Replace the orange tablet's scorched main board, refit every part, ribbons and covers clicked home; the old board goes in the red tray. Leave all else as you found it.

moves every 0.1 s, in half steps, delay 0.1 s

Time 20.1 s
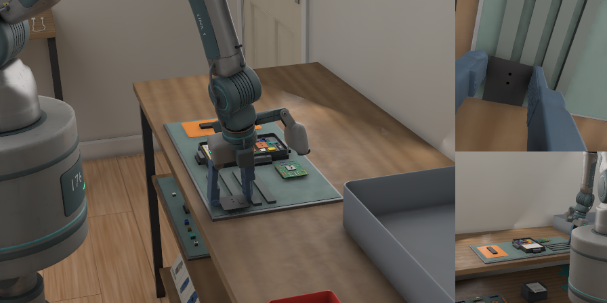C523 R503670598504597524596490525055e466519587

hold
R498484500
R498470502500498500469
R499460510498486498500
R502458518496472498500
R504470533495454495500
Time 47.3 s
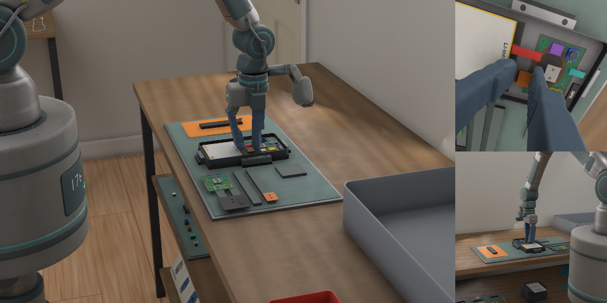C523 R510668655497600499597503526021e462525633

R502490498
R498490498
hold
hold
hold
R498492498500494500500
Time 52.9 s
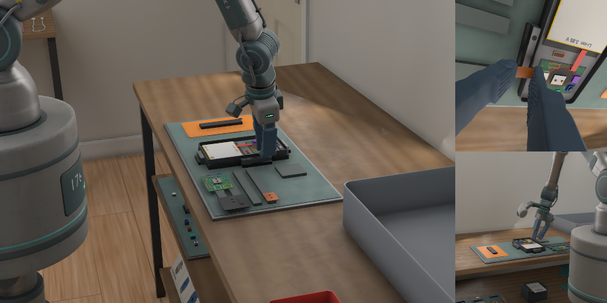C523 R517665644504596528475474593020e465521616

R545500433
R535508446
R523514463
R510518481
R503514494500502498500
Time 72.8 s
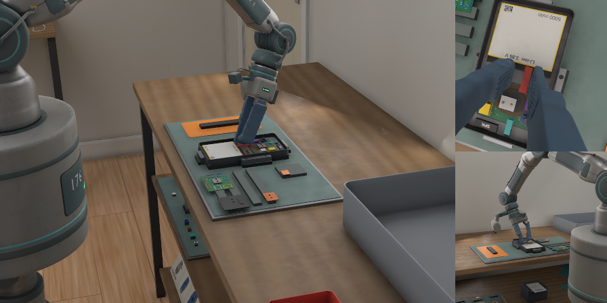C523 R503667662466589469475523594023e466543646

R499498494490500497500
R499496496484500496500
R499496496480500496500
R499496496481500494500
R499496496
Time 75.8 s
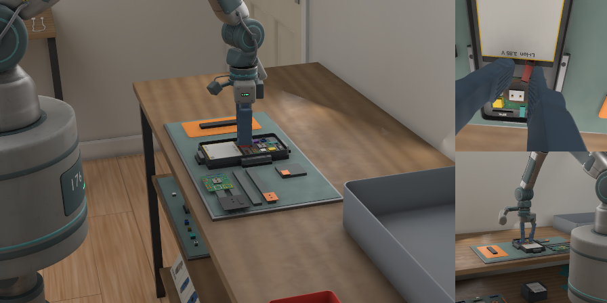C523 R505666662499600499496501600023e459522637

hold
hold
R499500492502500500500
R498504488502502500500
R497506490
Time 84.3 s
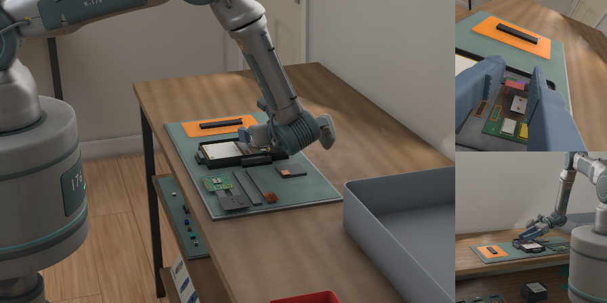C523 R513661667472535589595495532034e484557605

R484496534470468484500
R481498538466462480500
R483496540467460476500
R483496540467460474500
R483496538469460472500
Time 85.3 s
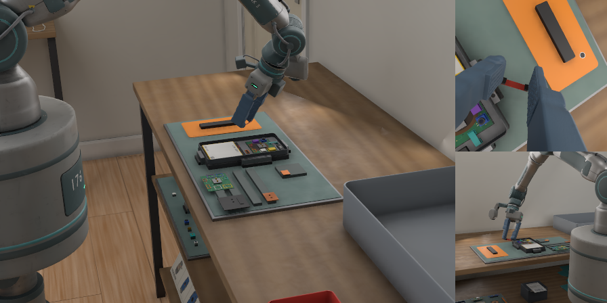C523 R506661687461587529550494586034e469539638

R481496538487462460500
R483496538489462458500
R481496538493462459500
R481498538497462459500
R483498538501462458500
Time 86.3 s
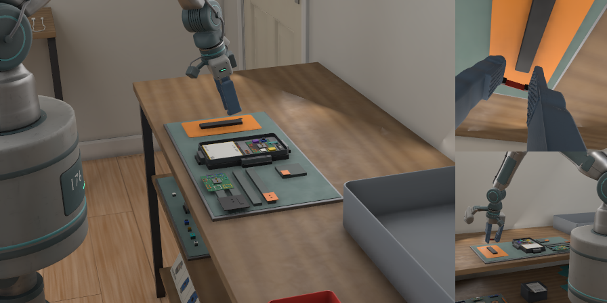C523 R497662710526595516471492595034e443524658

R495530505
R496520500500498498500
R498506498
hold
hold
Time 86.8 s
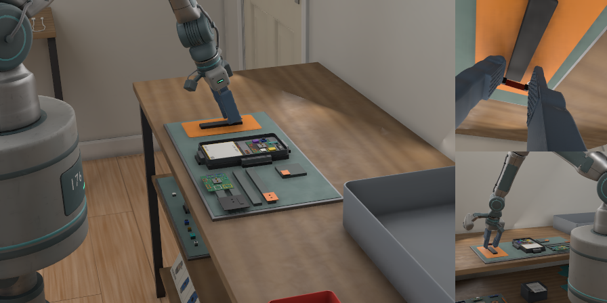C523 R497668712529594519466492594034e443527661

hold
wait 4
R499504496504502500500
R501510494506502503500
R501510494504502502500
R498504498
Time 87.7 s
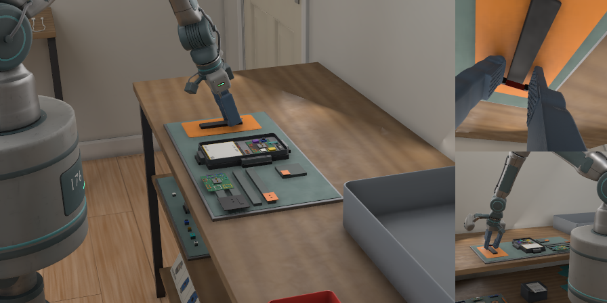C523 R497670711528594520467489594034e444528661

R496500498
hold
hold
hold
R496498498500500500505
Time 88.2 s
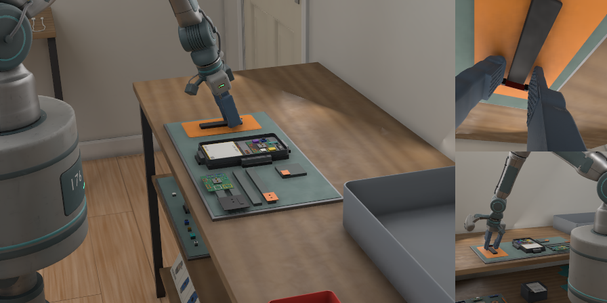C523 R497670711528594520468489594033e444529661

hold
hold
R498496500
hold
hold
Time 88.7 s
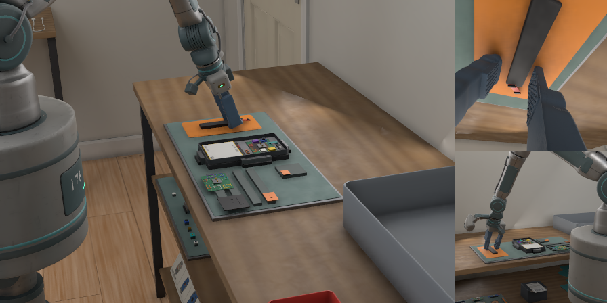C523 R497670711528594520468489594039e444529661

R496496500
R496494500
R496492500
hold
hold
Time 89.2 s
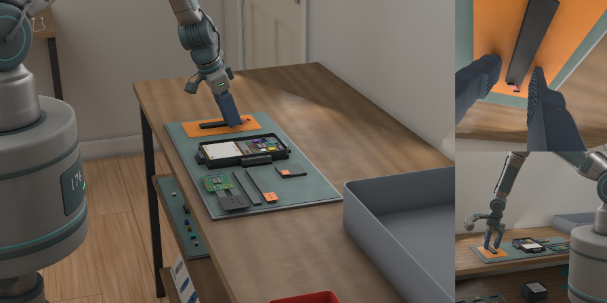C523 R497670712528594520468489594039e444528661

hold
R498486498
R500474498500504500500
R504476499495520505500
R510484501491536511500
R514492504488546515500
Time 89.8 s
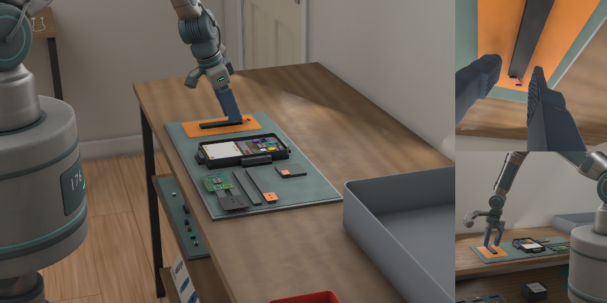C523 R497666712528595517474490596039e443527660

R516496502488554519500
R518496500489558521500
R520496500491558523500
R520496500495558524500
R518498500497560522500
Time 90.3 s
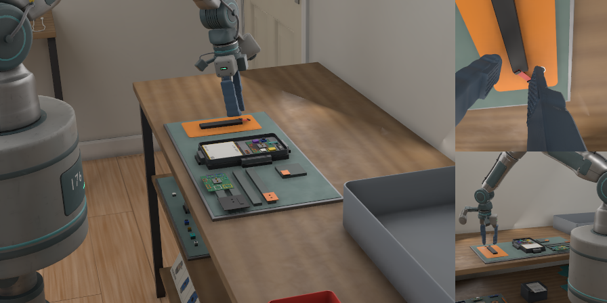C523 R503665713513599496525501597039e447536664

R518498502499558522500
R516498502501554520500
R514504500504544517500
R510510499504532513500
R504514499503518506500
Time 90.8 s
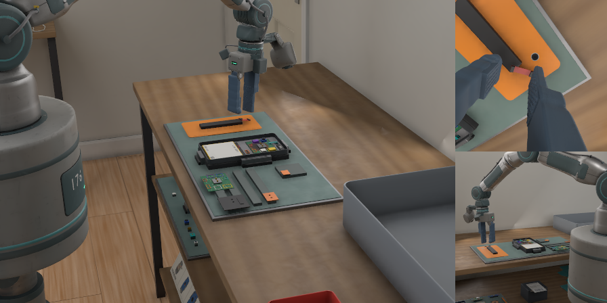C523 R508666713490599495569511572039e456549662

R500514498
R498508498
hold
hold
R498504498
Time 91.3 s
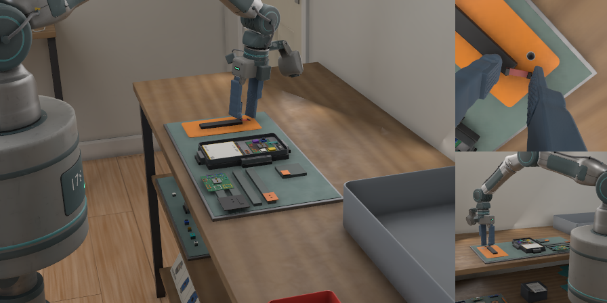C523 R508669713486599497574512566039e458552662

R500510498500502500500
R500510498
R498504498500502498500
hold
R498500498500500500500
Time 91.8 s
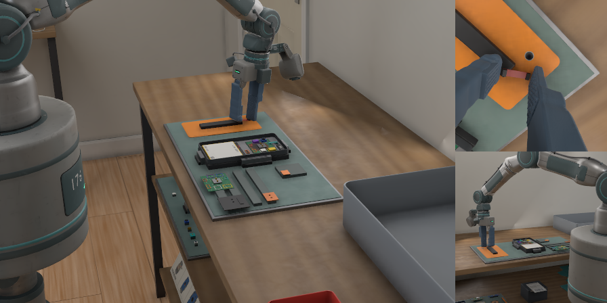C523 R509671713487599498575511565039e458554662

R498500498
hold
hold
R499498496
R497498496500500500493
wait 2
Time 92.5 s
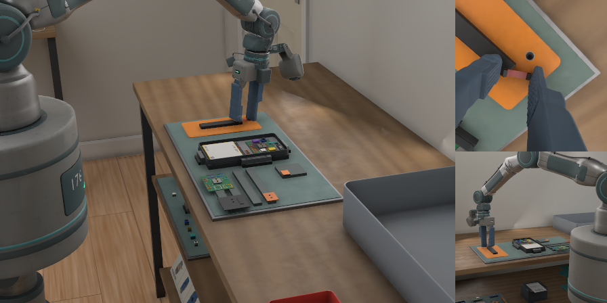C523 R509671713487599497575512565039e458554662

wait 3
R498496498
R498494498
R498490498
R496486498
R496480498500496498500
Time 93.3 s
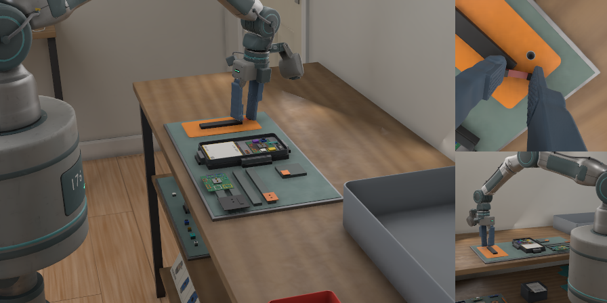C523 R509670713487599497575512565033e458553662

R496478500500488496500
R494482499503474492500
R490490499505460489500
R488494497508446485500
R486496496510438483500
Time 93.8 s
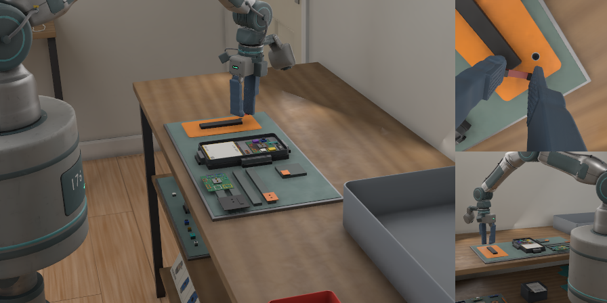C523 R507667713494600498558505581033e455547662

R486496498514436486500
R486496498516436488500
R488498497516438488500
R488498497515442490500
R490496499515452494500
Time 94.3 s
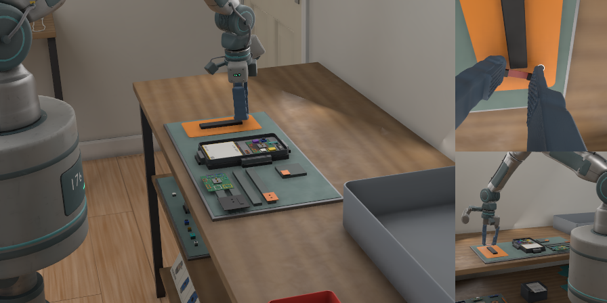C523 R504667713504599510507490599033e452536659

R490496497512462498500
R494498497508476499500
R496500500504486499500
R496500500
hold
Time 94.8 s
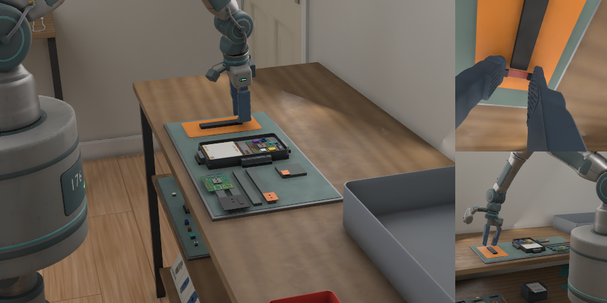C523 R503668713503598520475481595033e453534657

hold
hold
R498500498502500500500
R496504498
hold
R496500500500500498500
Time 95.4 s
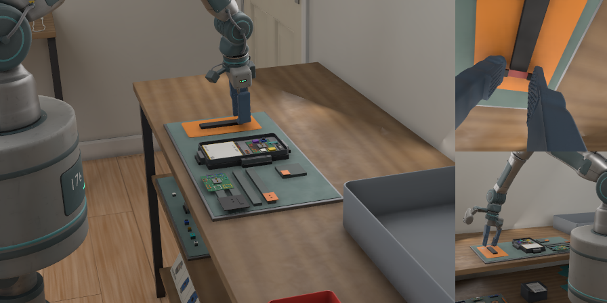C523 R503668713503598521475480595033e453534657

hold
R498498498500500500505
hold
hold
hold
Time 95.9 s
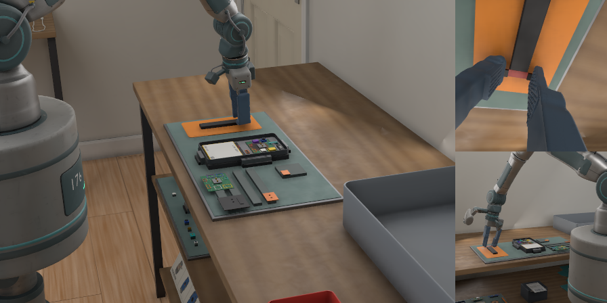C523 R502669713504598521475480595034e453534657

hold
hold
hold
hold
hold
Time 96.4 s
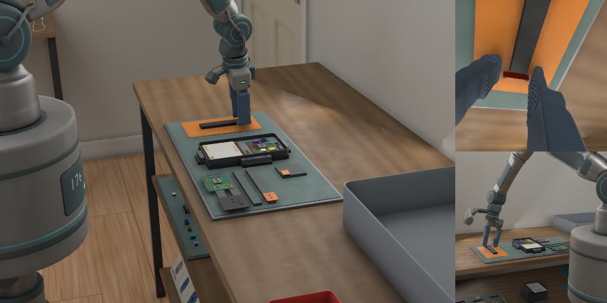C523 R502669713504598521475480595038e453534657

hold
hold
hold
hold
R498486498
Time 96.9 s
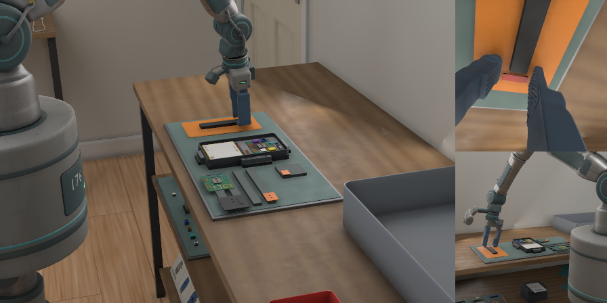C523 R502669713504598521475480595038e453534657

R499474494500500500485
R505468476493498505500
R514472455484498512500
R522482436477498519500
R526494421471496523500
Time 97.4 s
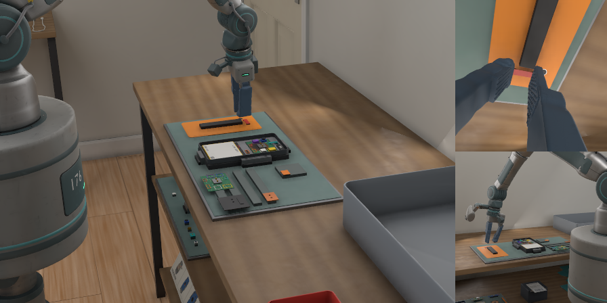C523 R503664709501598518475483595023e453532654

R527498413469498524500
R527498413469500524500
R527498413469500524500
R525498412469502524500
R525498414469504522500
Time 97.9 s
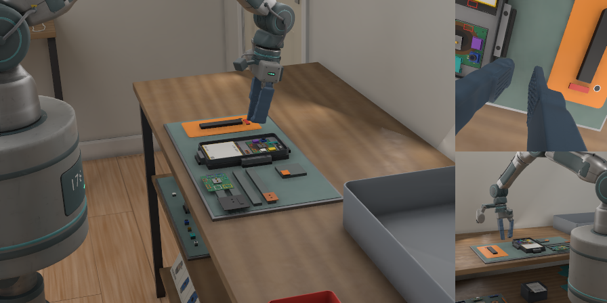C523 R511663688479597491475503597023e464544650

R524498420471504523500
R518498434475502519500
R513502447480502514500
R506506468489502509500
R502508486496502503500
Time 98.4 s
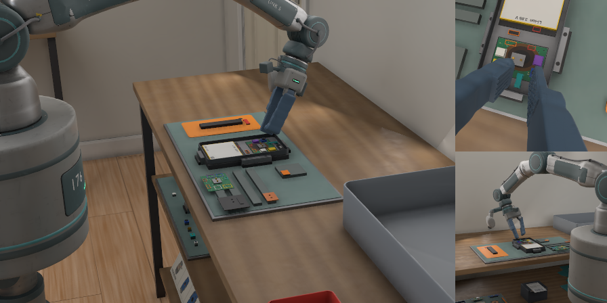C523 R518663667460586468475523594023e472562646

R499504494498500500500
hold
hold
hold
R498504498
R498508498500500500500
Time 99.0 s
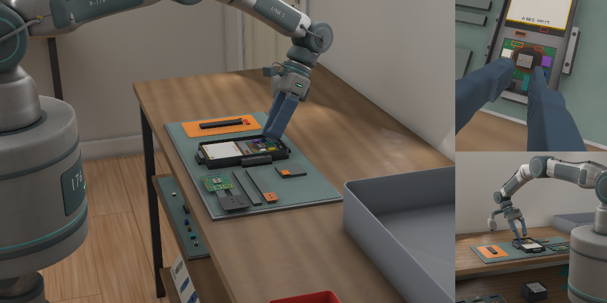C523 R519665664457584466475526593023e473565646

R498508498
hold
R499500496
hold
R499500492
hold
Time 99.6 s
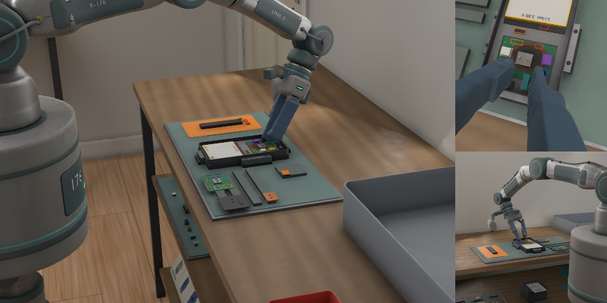C523 R519666664457584465475526593023e473567646

R499500492
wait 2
R499502494
R499506494
R499510494496500500500
R499512494492500497500
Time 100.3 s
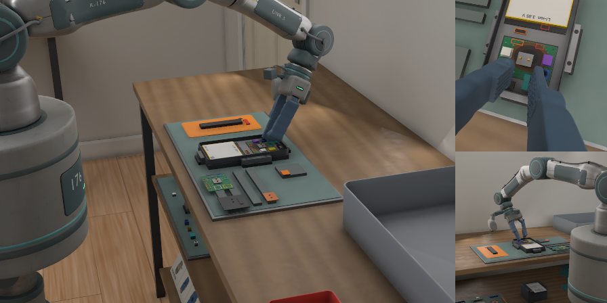C523 R519666664457584466475526593023e473567646

R499512494488500497500
R499512494484500496500
R499512494483500494500
R499512494483500494500
R499510494
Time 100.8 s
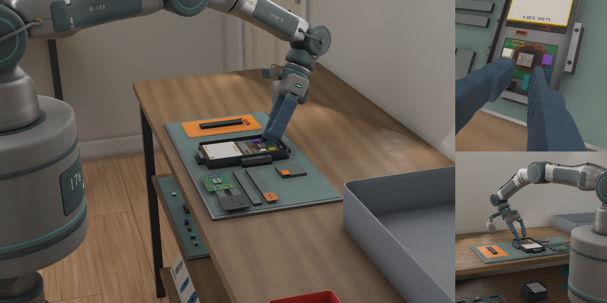C523 R519666664459581457476536590023e472572649

R499510496
R499508494508500501500
R499506494518500504500
R499504494522500505500
R499502494518500502500
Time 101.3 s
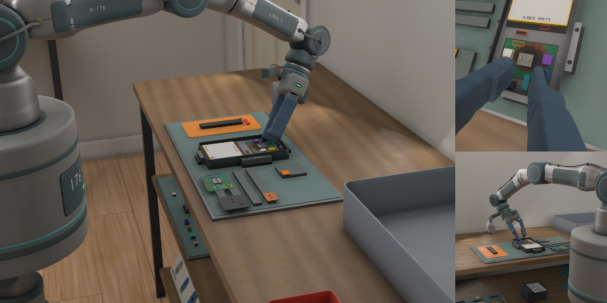C523 R519666664458581458476534591023e473572648

R499500494510500501500
hold
hold
R499500496506500501500
R499500496510500501500
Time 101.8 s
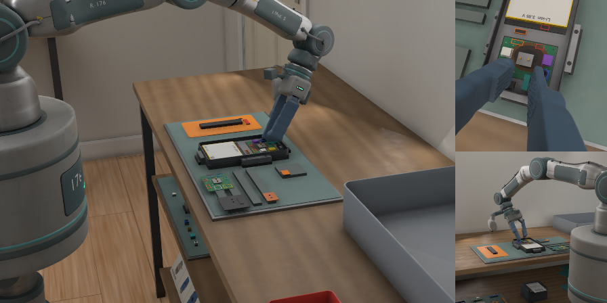C523 R519666664457583466476526593023e473568646

hold
R499500496498500498500
R499498496492498497500
R499498496492498497500
R499498494492500497500
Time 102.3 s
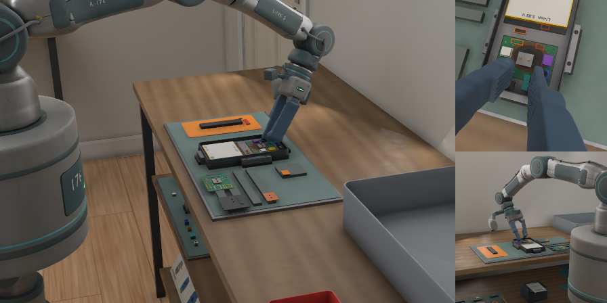C523 R519666664457584468475523594023e474566645

R499498494492500497500
R499498494492500499500
R499498494492500499500
hold
R499498494498500498500
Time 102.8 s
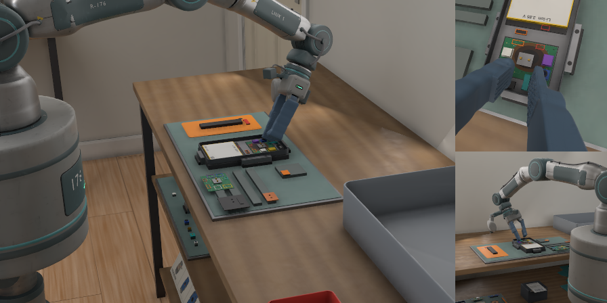C523 R519666664458582462475529592023e473569647

hold
hold
R499498496506500501500
R498498498514500504500
R498498498516500504500
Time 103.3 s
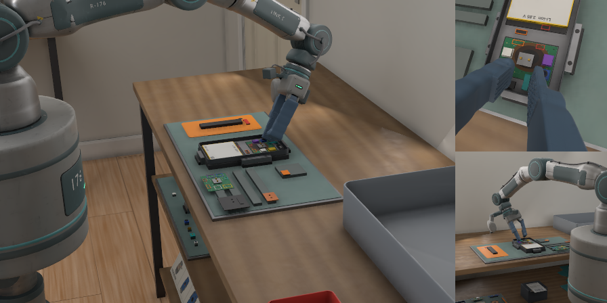C523 R519666664458583463475529593023e473568646

R499498496512500501500
R499498494504500500500
R499498494494500499500
R499498494488500497500
R499496494485500494500
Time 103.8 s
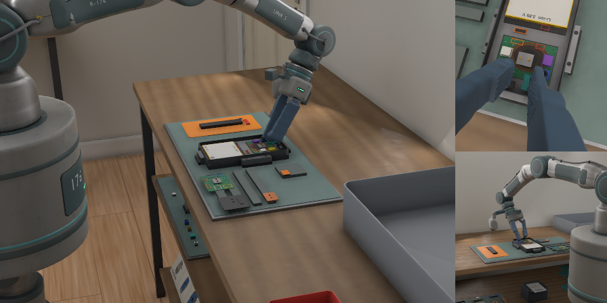C523 R519666664456584469475522594023e474566645

R499496494485500494500
R499496494484500496500
R499496494490500497500
hold
hold
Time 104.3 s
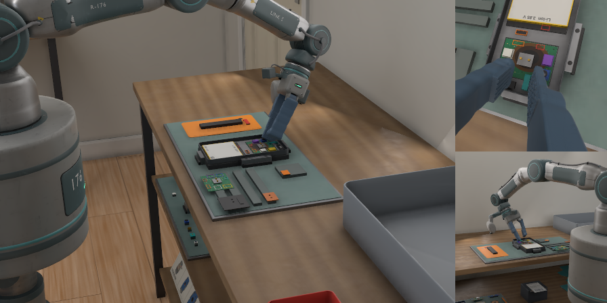C523 R519666664459581459476534591023e472570648

R499498494506500503500
R499498496511500505500
R499498494511500505500
hold
R499498494494502497500
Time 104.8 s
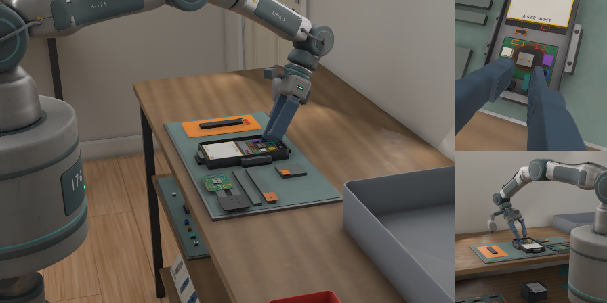C523 R519666664457582464475528593023e473569646

R499496494483500494500
R499496496477500493500
R497494496477500493500
R496496498484500496500
hold
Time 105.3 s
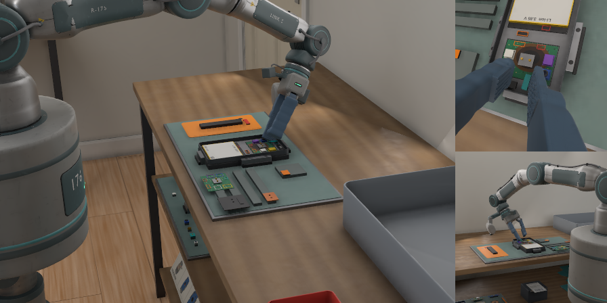C523 R519666664459579454477540589023e472574649

hold
R497496496
hold
R497496496502500500500
R496498498508500501500
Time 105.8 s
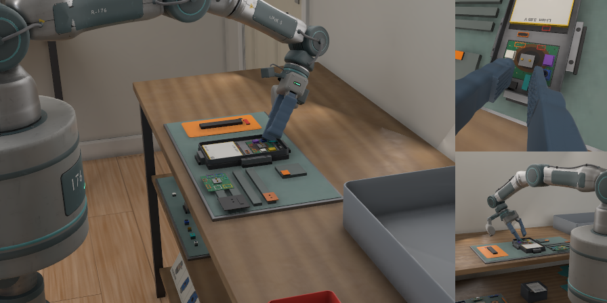C523 R519666664460578451477543587023e472575650

R496498500516500502500
R498498502520500504500
R498496502521500507491
R496494501522500505500
R496494500520500500500
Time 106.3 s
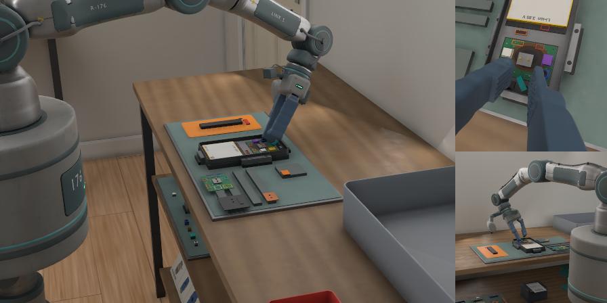C523 R519666664457581461476532592023e473570647

R500498498524498485500
R504502499528496467500
R504498499533494458500
R506500501538494450500
R508500499539494448500
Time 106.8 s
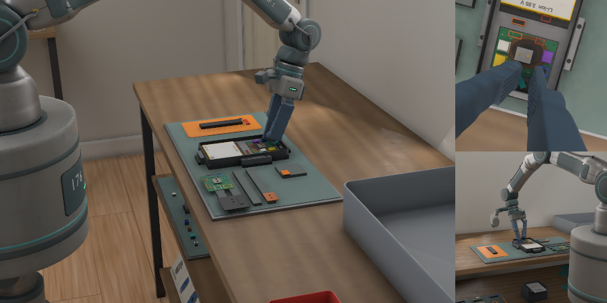C523 R520667665471593480476513596014e470546641

R504498499525496465500
R500496500510500487500
hold
R500498498
R499498496500500500510
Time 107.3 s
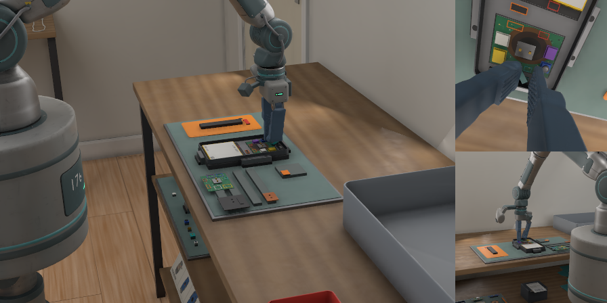C523 R521667665499600501474499597014e465531636

R501494494497500506500
R501492490493500511500
R503496488495500509500
R501500488
R499500492
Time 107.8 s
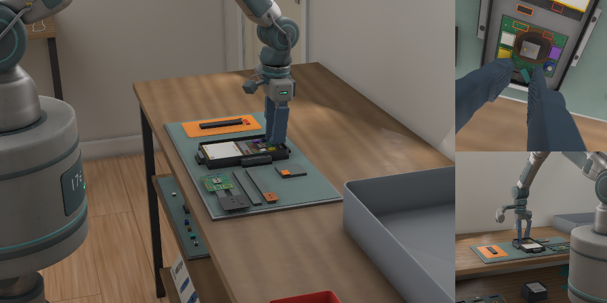C523 R522667664494600498474500597024e466533636

R499500496
R498500498
R498500498
hold
hold
